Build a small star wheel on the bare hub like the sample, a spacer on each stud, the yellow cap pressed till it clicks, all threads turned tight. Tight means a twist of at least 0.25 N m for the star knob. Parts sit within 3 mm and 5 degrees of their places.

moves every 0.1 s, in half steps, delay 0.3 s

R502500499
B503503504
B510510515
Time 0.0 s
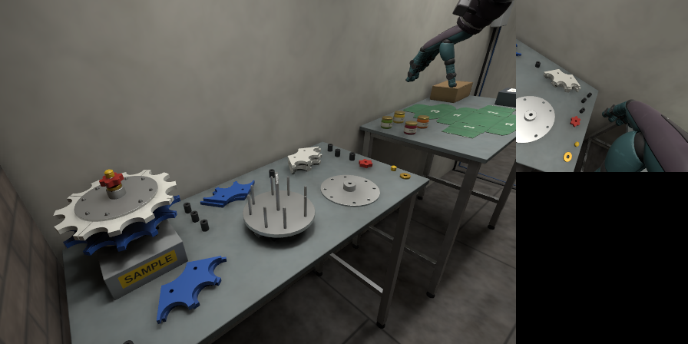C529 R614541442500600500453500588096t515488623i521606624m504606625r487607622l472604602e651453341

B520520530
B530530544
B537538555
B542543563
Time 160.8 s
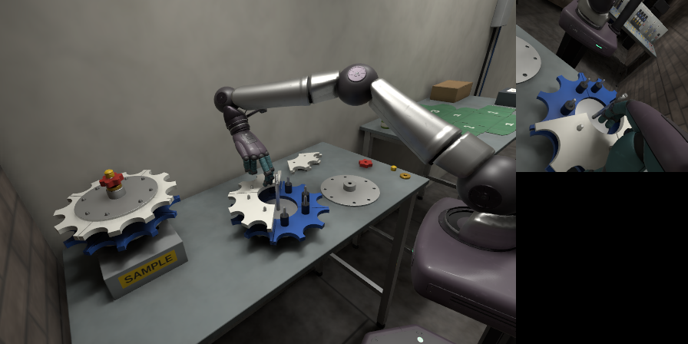C529 R493595425499600499555500417071t515504624i524590625m507590625r490541562l478539557e559535422

R525494537500550500500l501500501
R525496537500550500500r500499501
R525500537500550500500r500499501l501500501
R525500537500550500500
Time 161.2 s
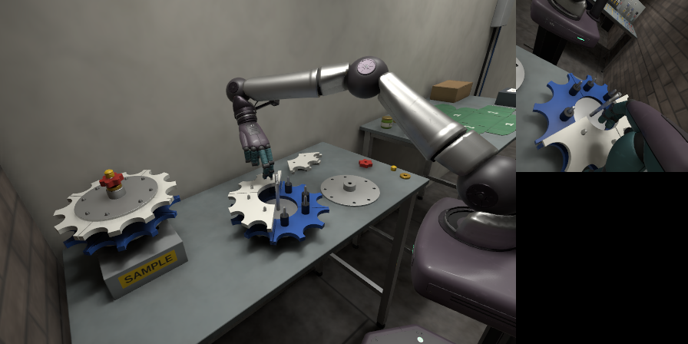C529 R496592430499600500532500405071t515504624i524590625m507590625r490541565l478539558e566532425

R525502537500550500500
R525502537500550500500
R523504538498550501500
R524504539500550500500
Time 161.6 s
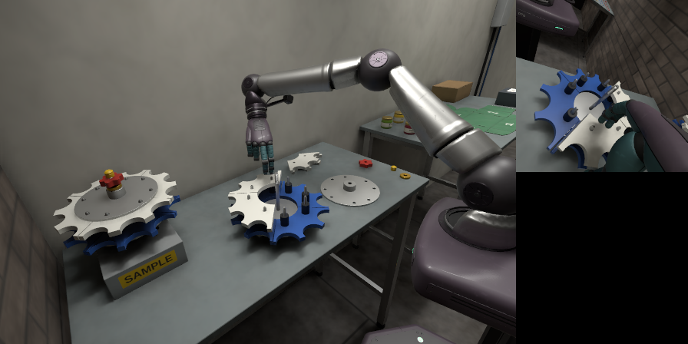C529 R500592436499600500505500400071t515504624i524590625m507590625r490540566l479539559e574529428

R526504538500548500500
R525502537501548502500
R525502537501548502500
R525504537500550500500
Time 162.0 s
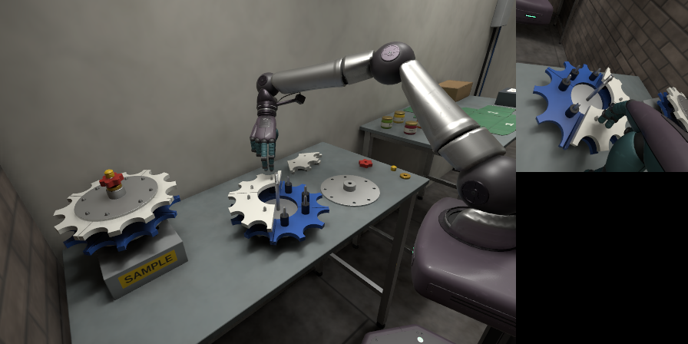C529 R503592442499600500477500403071t515504624i524590625m507590625r490540566l479539559e582526429

R523504538500550500500
R523504538500550500500
R525502537500550500500
R525502537500550500500
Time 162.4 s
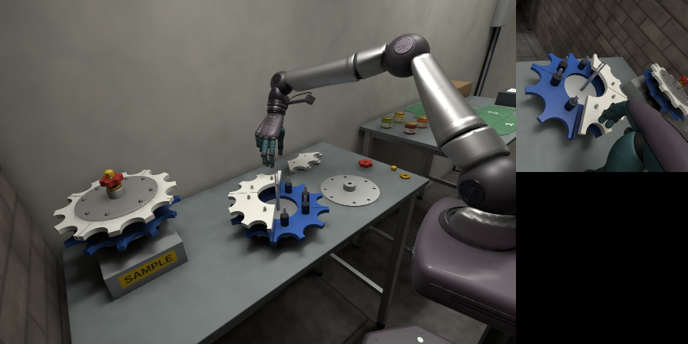C529 R507593448499600500452500412071t515504624i524590625m507590625r490540566l479539559e590522429

R525502537500550500500
R523502538501550502500
R523504538501550502500
R525504537500550500500
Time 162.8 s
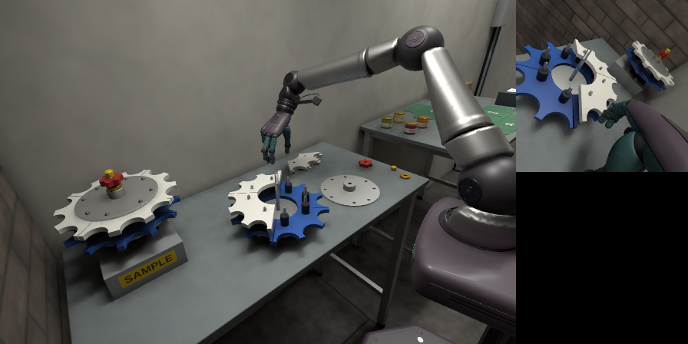C529 R510594454500600500429500429071t515504624i524590625m507590625r490540566l479539559e596518428

R524504535500550500500
R525502537500550500500
R525504537500548500500
R525502537500548500500
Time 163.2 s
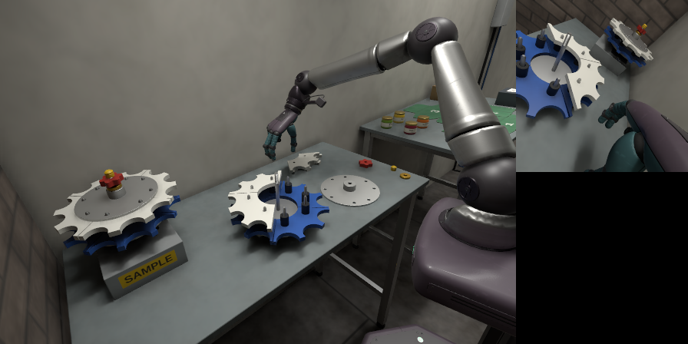C529 R514595461500600500413500451071t515504624i524590625m507590625r490540566l479539559e601515425

R523504538500550500500
R522502536500550500500
R523504538500550500500
R525504537503550501500
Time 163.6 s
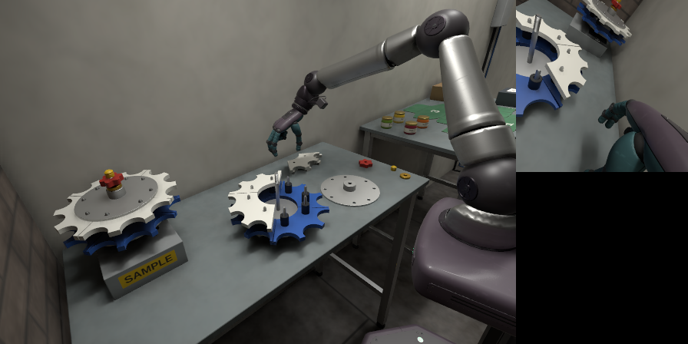C529 R518595467500600500403500477071t515504624i524590625m507590625r490540566l479539559e604511422

R525504537503550501500
R525506537500550500500
R524508539500550500500
R526512543500550500500
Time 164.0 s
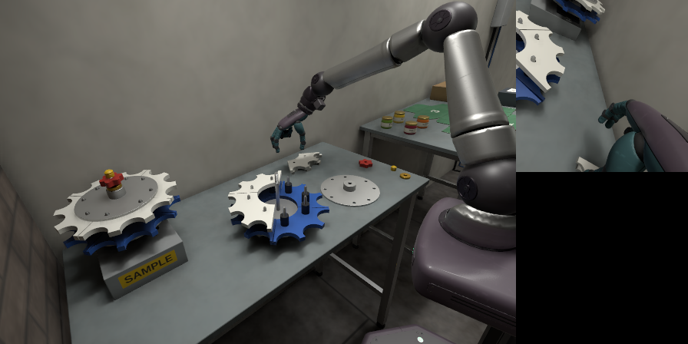C529 R521596473500600500400500504071t515504624i524590625m507590625r490540566l479539559e605508418

R526516543500548500500
R529520544500548500500
R530526547500550500500
R533538552502550499500
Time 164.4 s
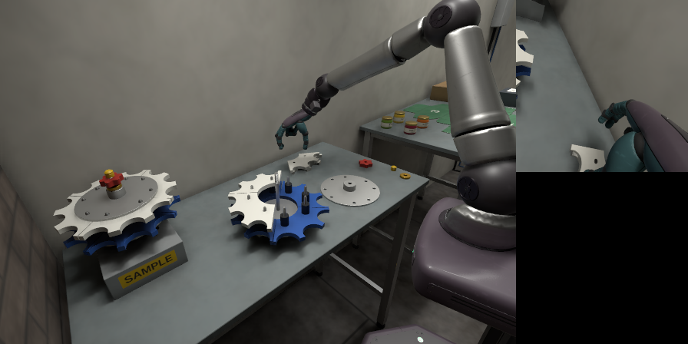C529 R525598480500600500405500532071t515504624i524590625m507590625r490540566l479539559e603505415

R535548556502548499500
R533554552502540499500
R528552546502532499500
R519536531
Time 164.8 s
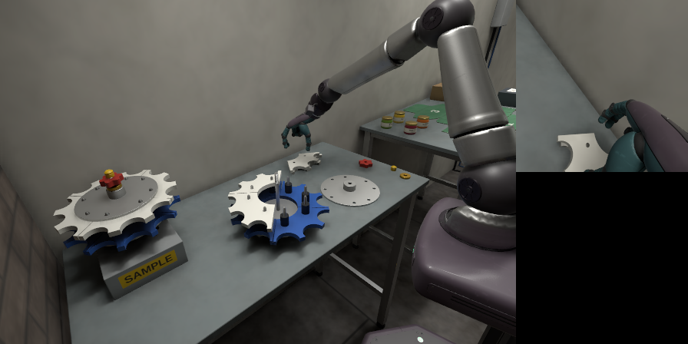C529 R530603488500600500417500556071t515504624i524590625m507590625r490540566l479539559e599505414

R511520517
hold
R503500501501502502500
hold
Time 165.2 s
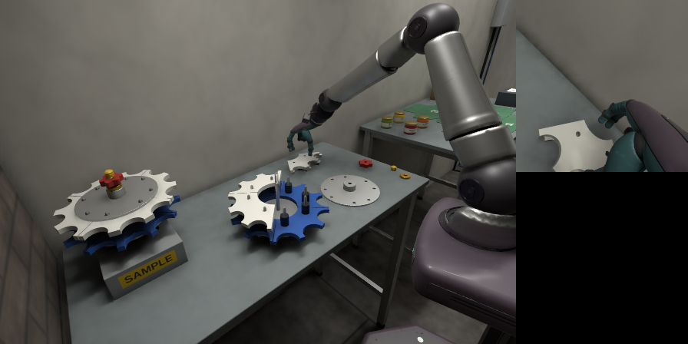C529 R533611495500600500428500569071t515504624i524590625m507590625r490540566l479539559e595508417

hold
R501498497500500500500
R502508499
R504526503500498500500
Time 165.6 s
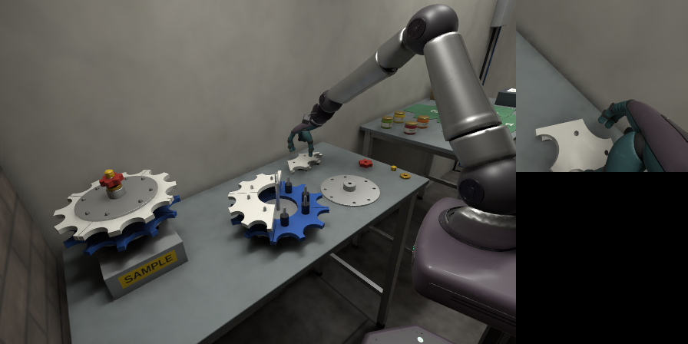C529 R534611495500600500429500570071t515504624i524590625m507590625r490540566l479539559e595508417

R505544504
R505552504500498500500
R502548504500498500500
R502534499
R502518499t500512500i500488500m500488500
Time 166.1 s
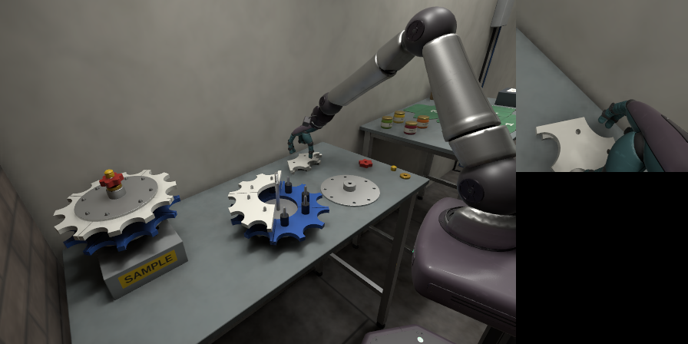C529 R534614496500600500428500570071t515504624i524590625m507590625r490540566l479539559e595510419

hold
Rt500506500i500494500m500494500
Rt501505500i499501500m500501499r500500499
Rt501515499i499497500m499497499r500500497l500500497
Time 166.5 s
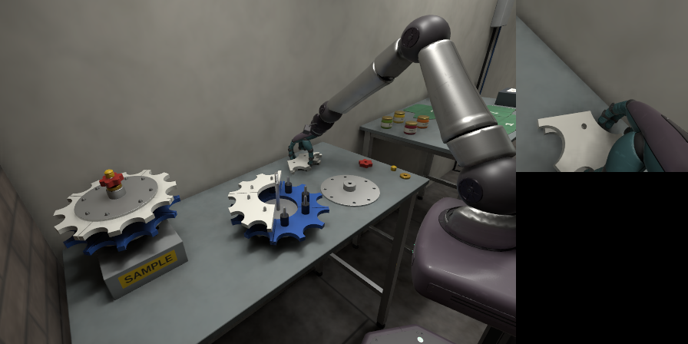C529 R534621496500600500428500569066t515506625i524587626m507587626r490540566l479539559e595513423

Rt502525497i499491500m499491498
Ri499489499r500500497
Rt501526496i499484498m500485497r500500497l501501498
Rl501501498
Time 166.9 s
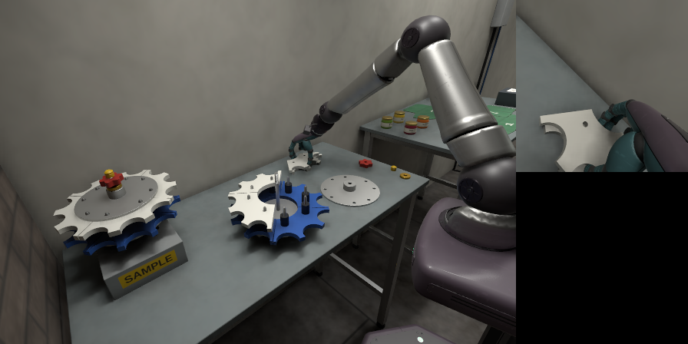C529 R534621496500600500428500569058t515511625i523584626m506584625r490540564l479539558e595513423

Rr500500497l501501498
R501494497r500500497l500500498
R501476497500498500500
R500454491500494500500r500501497l500500498
R497434474500480500500
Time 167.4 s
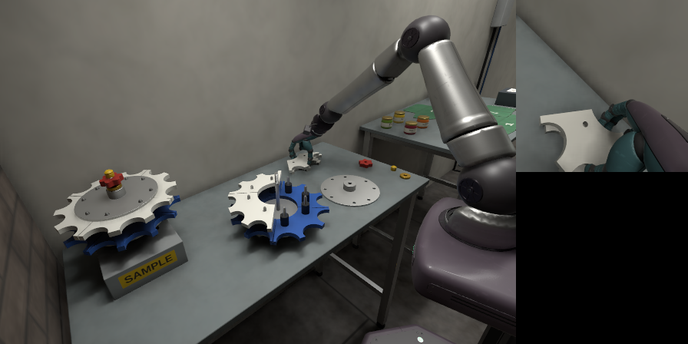C529 R534621496500600500428500569057t515511625i523583625m507582625r490540561l479540555e595513423

R494424451500468500500
R490428432500458500500t501527495r500501499l500501499
R490436423501454502500
R488446420501452502500
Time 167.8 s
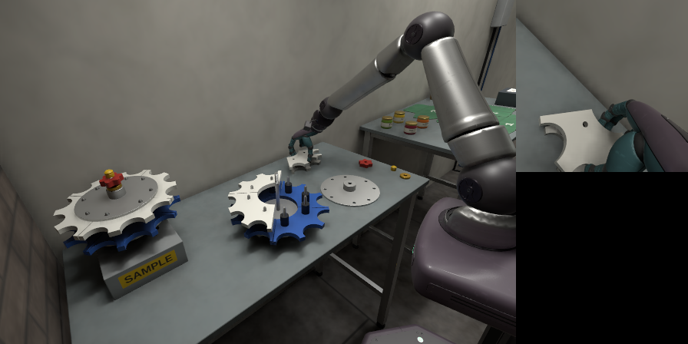C529 R534616495500600500425500567057t515511625i523583625m507582625r490541558l479540552e597511421

R488454415500452500500r500501499l500501499
R487458414500452500500
R487462414500452500500
R487464414498452501500
